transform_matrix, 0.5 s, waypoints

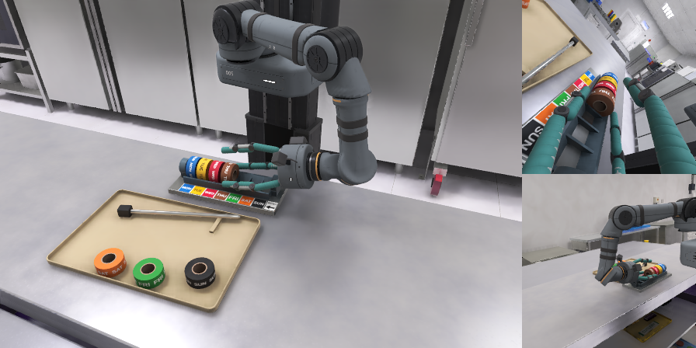R 373 127 68, 20 -96 -20, 5 -20 98, 77. Base. Camera 991 624 592, -68 -46 -57, -54 84 -3
matrix: 0.978 0.048 0.205 0.373 0.211 -0.198 -0.957 0.127 -0.005 0.979 -0.204 0.068; gripper: 0.077
base: 0.000 0.000 0.000

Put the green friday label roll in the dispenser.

matrix: 0.978 0.048 0.205 0.371 0.210 -0.199 -0.957 0.133 -0.006 0.979 -0.204 0.089
